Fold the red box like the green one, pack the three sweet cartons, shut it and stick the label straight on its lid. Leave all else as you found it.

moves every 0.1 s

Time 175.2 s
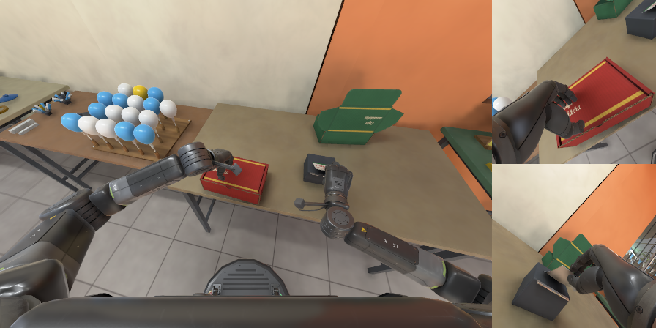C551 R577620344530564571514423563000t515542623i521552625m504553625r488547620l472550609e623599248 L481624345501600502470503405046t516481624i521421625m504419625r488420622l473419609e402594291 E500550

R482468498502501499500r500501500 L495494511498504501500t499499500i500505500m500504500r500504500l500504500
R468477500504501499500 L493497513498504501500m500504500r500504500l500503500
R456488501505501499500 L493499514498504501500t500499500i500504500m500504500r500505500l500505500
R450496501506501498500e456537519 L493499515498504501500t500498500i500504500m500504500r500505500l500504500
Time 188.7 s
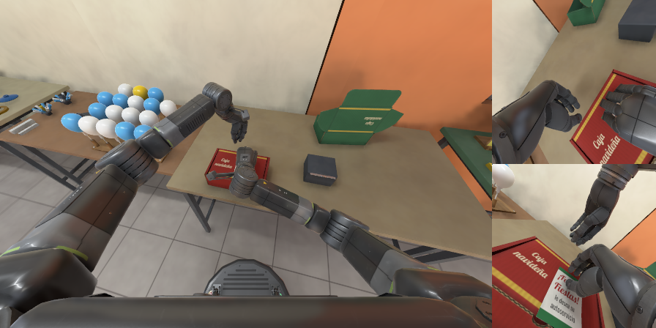C551 R498630364502588547504453588014t514532625i521560625m504560625r488561621l472563609e568615288 L491616382487598484438480424009t515465624i521441625m504441625r488441622l473438609e431575314 E500550

R503507504
Rt499496501
hold
R502504501t500495501i500502500m500502500r500502500l501502500 L498501501t500503500i500498500m500497500r500497500l500497500
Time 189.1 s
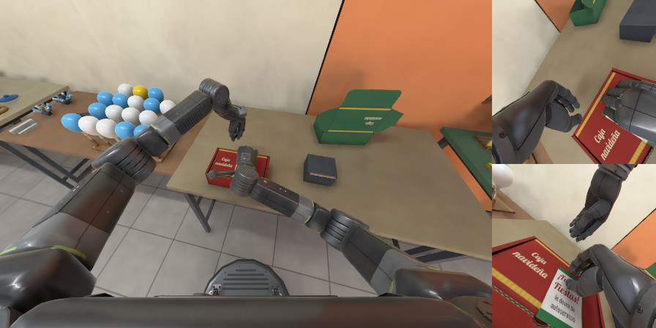C551 R498630365502588547504453588013t515532625i521560625m504561625r488561621l472563609e568614288 L489614382487598484438480424010t515466624i521440625m504441625r488440622l473438609e430574314 E500550

R504488499e504496505 L486497502
R506473495499500500500t499493501i500503500m500503500r500503500l500503500e506493509 L472492503i500498500r500497500
R510472488t500497500i500503500m500503500r500503500l500503500e510494505 L466490500501499500500t500504500i500496500m500497500r500496500l500497500
R517483483498499500500t500501499m500502500 L467492497502499499500t500503500r500497500
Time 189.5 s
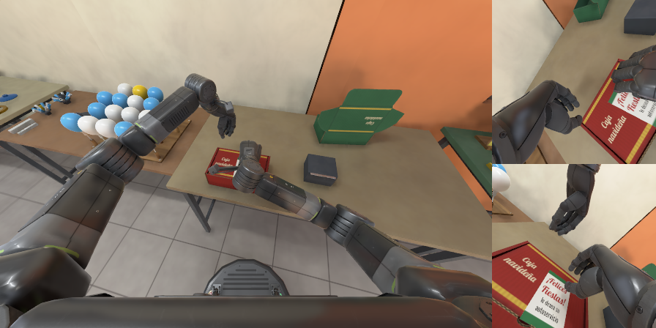C551 R502621361502589545504455589023t515526625i521563625m504564625r488564621l473566609e571612290 L478611383488598485439480423018t515470624i521437625m504437625r488436622l473434609e424573312 E500550

R521491482496499500500t501500499i500504500m500504500r500504500l500504500 L471495492503499497500t500505500i500495500m500495500r500496500l500495500
R522494482496499500500t500501499i500502500m500502500r500502500l500502500 L474498488504498497500t500502500i500498500m500497500r500498500l500497500
R521494481496499500500t500496500i500505500m500505500r500505500l500505500 L474499485506497496500t500505500i500495500m500495500r500495500l500495500
R521495481496499500500t500498500i500502500m500502500r500502500l500502500 L475501483507497495500t500502500i500498500m500498500r500497500l500498500
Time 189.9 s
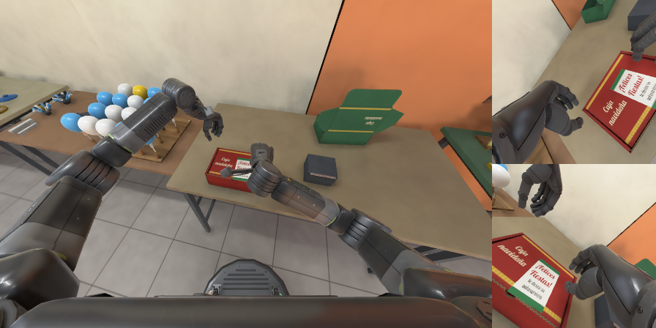C551 R511618353501592540503460592028t515526624i521568625m504568625r488569621l473571609e579612287 L466610378493599492441490420027t515474624i521432625m504432625r488431622l473429609e410577305 E500550

R521495481496500500500t500495500i500506500m500505500r500506500l500505500 L476502482507498495500t500506500i500495500m500495500r500495500l500495500
R521495482496500500500t500498500i500502500m500502500r500502500l500502500 L477502481507497495500t500503500i500498500m500498500r500498500l500498500
R522495482496499500500t500494500i499506500m500506500r500506500l500506500e521495493 L477501481507497495500t500506500i500494500m500494500r500495500l500494500
R522494482497499500500t500498500i499502500m500502500r500501500l500502500 L477502482507497495500t500502500i500498500m500498500r500498500l500498500
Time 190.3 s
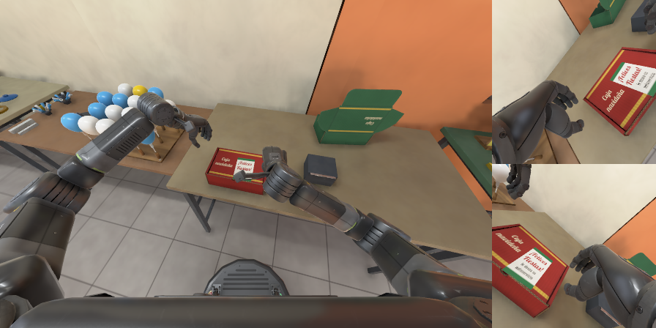C551 R521615346500594535502465594037t515521624i521573626m504573625r488574621l473576609e588612283 L457610370501600503444503417037t515479624i522427625m504427625r488427622l473424609e395581293 E500550

R522494482497499500500t500494500i500506500m500506500r500506500l500506500 L476502482507497495500t500506500i499494500m500494500r500494500l500494500e469500468
R521495482496499499500t500498500i500502500m500501500r500501500l500502500 L477502482507497495500t500502500i499498500m500498500r500498500l500498500
R521495482496499499500t500493500i500506500m500506500r500506500l500505500 L477502481507497495500t500506500i500494500m500494500r500494500l500494500
R521495482496500500500t500498500i500501500m500501500r500502500l500501500 L477503482507498495500t500502500i500498500m500498500r500498500l500498500
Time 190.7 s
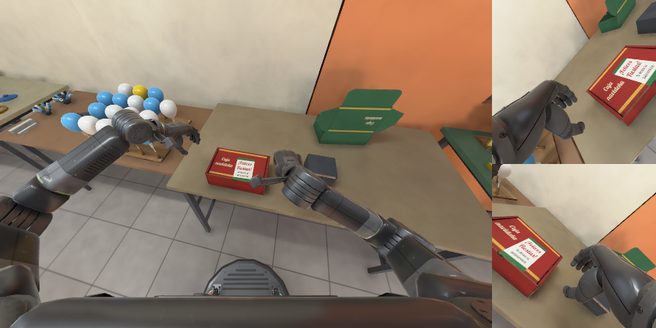C551 R530613338500595530500470595047t515516624i521578626m504578625r488578621l472580609e597609279 L447610363508599515448517416047t515484624i521422625m504422625r488421622l473419609e383581278 E500550

R522495482496500500500t500493500i500506500m500507500r500507500l500506500 L476502482507498495500t500507500i500494500m500494500r500494500l500494500
R520496483496499500500l500505500 L478502483506497495500
R512497490 L487502489504498497500
R505500497
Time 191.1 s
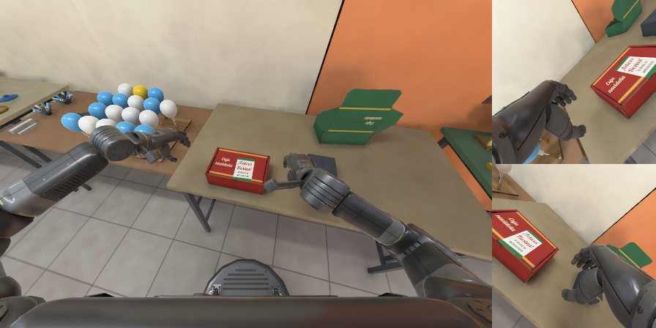C551 R536611332500597526499474597057t514511624i521582626m504583625r488583621l472585609e604607275 L440611358513596523452526416057t514489624i521417625m504417625r488417622l473414609e374578265 E500550

hold
hold
hold
hold
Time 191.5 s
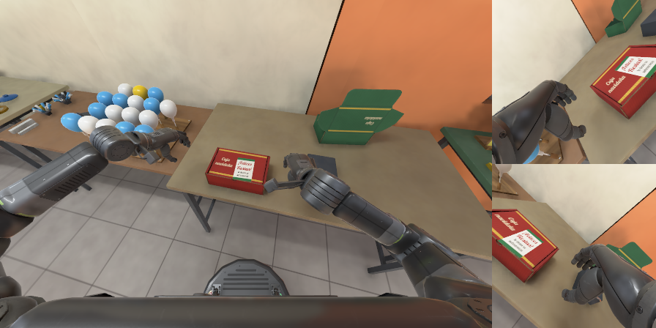C551 R537611332500597526499474597057t514511624i521583626m504583625r488584621l472585609e604607275 L440611358513597523452526416057t514490624i521417625m504417625r488417622l473414609e374578265 E500550

hold
R500501500
hold
hold
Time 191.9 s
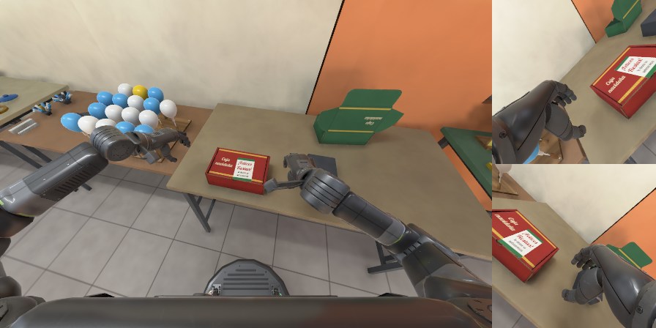C551 R536611332500597526499474597057t514511624i521583626m504583625r488584621l472585609e604607275 L440611358513597523452526416057t514490624i521417625m504417625r488417622l473414609e374578265 E500550

hold
hold
hold
hold
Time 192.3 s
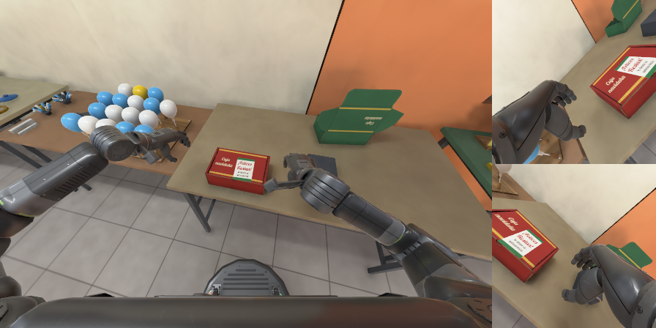C551 R536611332500597526499474597057t514511624i521583626m504583625r488584621l472585609e604607275 L440611358513597523452526416057t514490624i521417625m504417625r488417622l473414609e374578265 E500550

done
